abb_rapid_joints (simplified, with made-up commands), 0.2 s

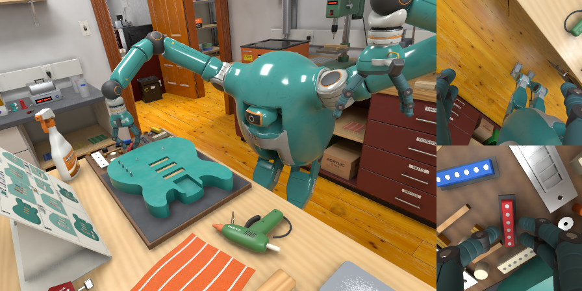R joints -14 131 17 95 -54 64 58, 455 -450 910, -2 1 -100, -69 72 2, 24, tips 0 -21 145, 12 20 146, -12 20 146. L joints 84 124 -24 119 -47 110 -24, 287 380 1135, 0 1 -100, 50 -87 -1, 126, tips 0 75 145, 12 -74 147, -12 -74 147. Torso joints 407. Base. Camera 948 487 1397, -65 -59 -48, -62 78 -11
T_ROB_R: MoveAbsJ [-14.4,130.8,17.4,94.7,-54.2,64.2,58.0], v10, fine, tool0;
T_ROB_R: g_MoveTo 24.1;
T_ROB_R: Set_thumb [0.0,-21.3,145.3];
T_ROB_R: Set_index [11.5,19.8,146.4];
T_ROB_R: Set_middle [-11.5,19.8,146.4];
T_ROB_L: MoveAbsJ [83.7,124.3,-23.6,118.8,-47.2,109.6,-23.6], v10, fine, tool0;
T_ROB_L: g_MoveTo 126.1;
T_ROB_L: Set_thumb [0.0,75.1,145.4];
T_ROB_L: Set_index [11.5,-74.0,146.6];
T_ROB_L: Set_middle [-11.5,-74.0,146.6];
Set_torso [407.2];
Set_base [0.0,0.0,0.0];

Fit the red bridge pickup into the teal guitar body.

T_ROB_R: MoveAbsJ [-15.7,131.1,17.5,94.8,-54.2,62.8,58.0], v40, fine, tool0;
T_ROB_R: g_MoveTo 24.0;
T_ROB_R: Set_thumb [0.0,-21.5,145.0];
T_ROB_R: Set_index [11.5,19.6,146.4];
T_ROB_R: Set_middle [-11.5,19.6,146.4];
Set_base [-0.2,-0.1,0.0];
